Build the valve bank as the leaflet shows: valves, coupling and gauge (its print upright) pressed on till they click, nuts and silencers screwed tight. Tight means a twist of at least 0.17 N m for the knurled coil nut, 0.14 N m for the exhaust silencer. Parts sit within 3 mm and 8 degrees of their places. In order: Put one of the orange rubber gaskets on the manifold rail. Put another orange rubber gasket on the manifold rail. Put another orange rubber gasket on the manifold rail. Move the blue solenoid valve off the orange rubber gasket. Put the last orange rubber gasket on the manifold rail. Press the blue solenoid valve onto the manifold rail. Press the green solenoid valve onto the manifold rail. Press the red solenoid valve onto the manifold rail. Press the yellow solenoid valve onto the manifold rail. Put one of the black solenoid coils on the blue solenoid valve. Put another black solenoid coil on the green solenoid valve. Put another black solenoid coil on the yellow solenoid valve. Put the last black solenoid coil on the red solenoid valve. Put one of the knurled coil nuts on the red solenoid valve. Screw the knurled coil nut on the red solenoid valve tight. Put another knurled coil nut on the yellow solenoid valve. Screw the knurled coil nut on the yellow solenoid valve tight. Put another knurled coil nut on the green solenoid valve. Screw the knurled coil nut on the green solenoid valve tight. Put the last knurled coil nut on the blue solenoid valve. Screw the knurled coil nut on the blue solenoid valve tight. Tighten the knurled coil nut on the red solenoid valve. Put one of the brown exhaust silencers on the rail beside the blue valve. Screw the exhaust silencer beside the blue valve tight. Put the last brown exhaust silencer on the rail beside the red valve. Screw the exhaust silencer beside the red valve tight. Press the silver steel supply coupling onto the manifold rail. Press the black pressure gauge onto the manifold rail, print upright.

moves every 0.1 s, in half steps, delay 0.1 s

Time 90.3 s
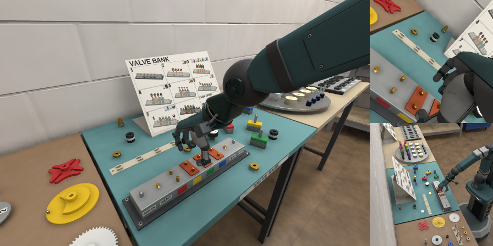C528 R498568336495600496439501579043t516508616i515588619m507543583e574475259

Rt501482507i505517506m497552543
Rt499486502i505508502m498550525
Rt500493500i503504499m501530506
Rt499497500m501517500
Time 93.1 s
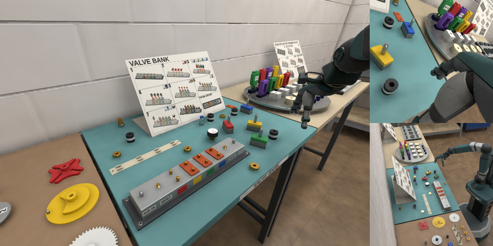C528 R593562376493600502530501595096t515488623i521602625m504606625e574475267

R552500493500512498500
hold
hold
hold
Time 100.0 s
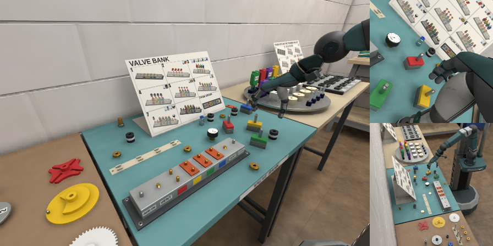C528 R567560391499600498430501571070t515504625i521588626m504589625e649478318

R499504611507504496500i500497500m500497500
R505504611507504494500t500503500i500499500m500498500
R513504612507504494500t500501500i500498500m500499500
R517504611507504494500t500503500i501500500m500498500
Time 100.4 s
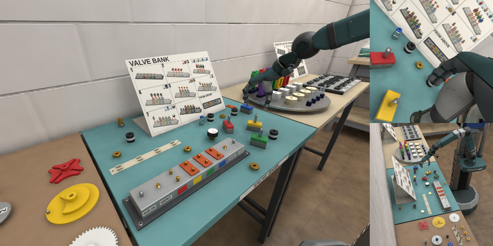C528 R566561410502600501432501573063t515508624i521586626m504586625e643482327

R520506606507504494500t499500500i500502500m500499500
R521508600505504497500t500499500i500500499
R516508578504504497500i500499500
R511506553504502497500t500499500
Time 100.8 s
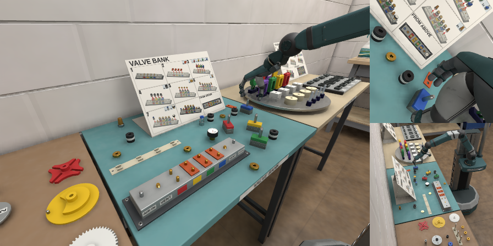C528 R570562434507600505434501575062t515509624i521586625m504585626e637490342

R508506527
R505506513
hold
R500502502
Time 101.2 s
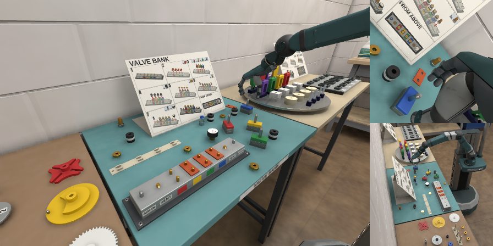C528 R571563440508600506435501576062t515508624i521585626m504585626e636492345

hold
hold
R494496499498502502500
R489494498
R491498498498502502500
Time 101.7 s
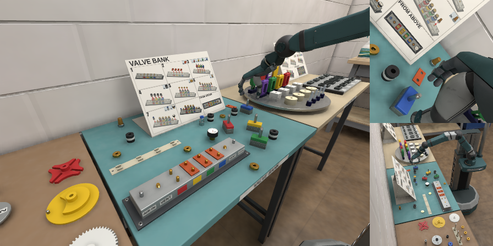C528 R570563440507600505435500576062t515508624i521585626m504585626e636492345

R496502499
hold
hold
R500500500
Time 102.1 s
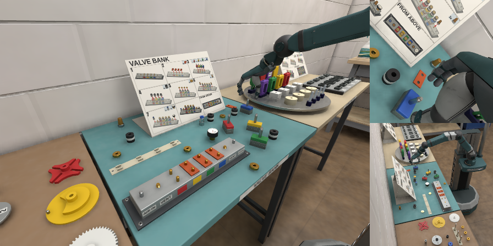C528 R570563440507600505436500577062t515508624i521585626m504585626e636492345

hold
R500504500
R500522500
R502542500
R502558500
R502562502
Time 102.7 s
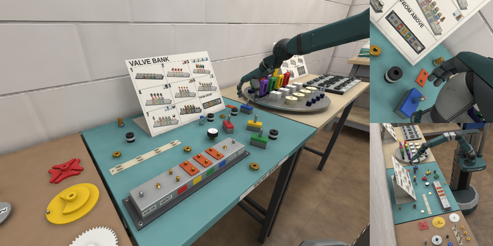C528 R570569440507600505436500577062t515508624i521585626m504585626e635493346

R502554502
R502538502
R502518500
hold
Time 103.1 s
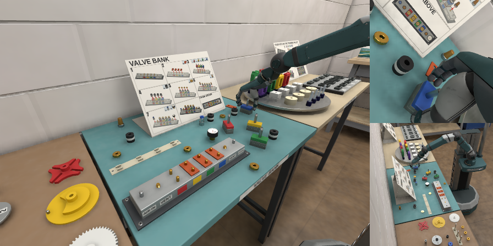C528 R570578440507600505436500577062t515508624i521585626m504585626e634495348

hold
hold
Rt500505500i500497500m500495500
hold
Ri500496500m500495500
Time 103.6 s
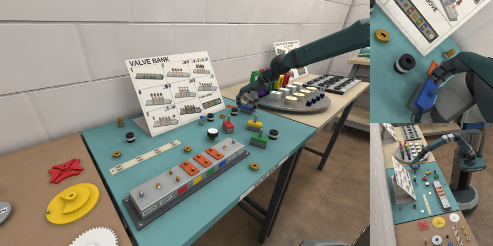C528 R570579440507600505436500577056t515512625i521583626m504582626e634495348

Rt500504500i500496500m500495500
Rt500504500i500496500m500495500
Rt500499500i500495500m500495500
Ri500495500m500500499
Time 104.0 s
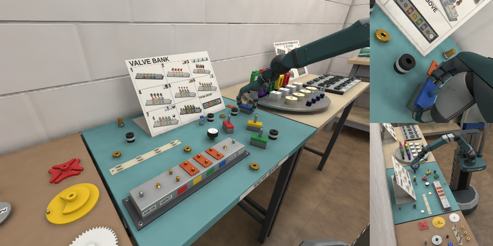C528 R570579440507600505436500577050t515513625i521578626m504578626e634495348

Ri500494500
Rt500504499i500498499m500498499
Rt500511499i500496499m500496500
Rt501516498i500493498m500494499
hold
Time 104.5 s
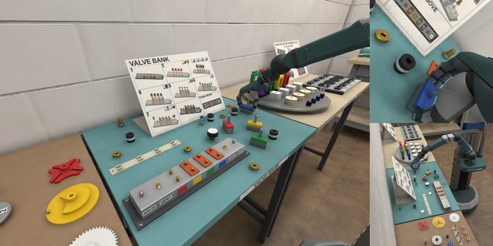C528 R570579440507600505436500577048t515513624i521576625m504576625e634495348

Ri500491499m500494499
hold
hold
hold
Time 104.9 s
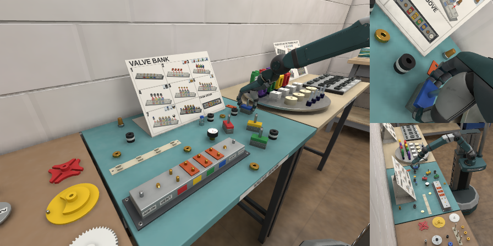C528 R570579440507600505436500577047t515514624i521576625m504576625e634495348

R500496500
R500492500
R500478500
R500460498
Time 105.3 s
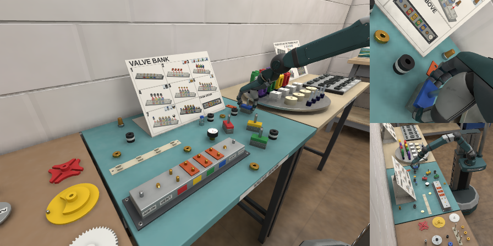C528 R570577440507600505436500577047t515514624i521576626m504576625e634495348

R505438493
R513418485500502500500
R529420472
R547436453500502500500
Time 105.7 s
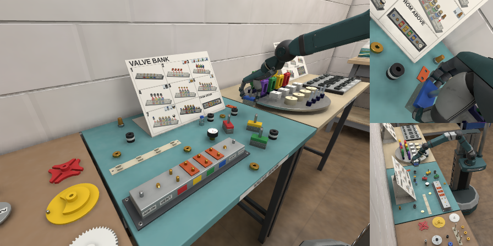C528 R573563437506600505436500577047t515514624i521576626m504576625e638489342

R561468438500504500500
R565496431
R558532437
R545562452498502498500
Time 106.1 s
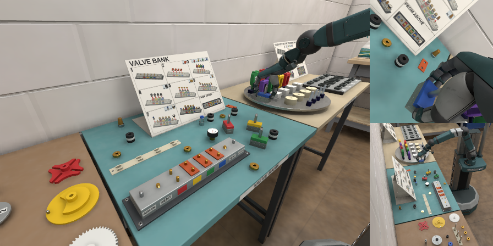C528 R585561424506600506438499578047t515514624i521576626m504576625e647481330

R529574472
R514570487
R503550495
R500524500
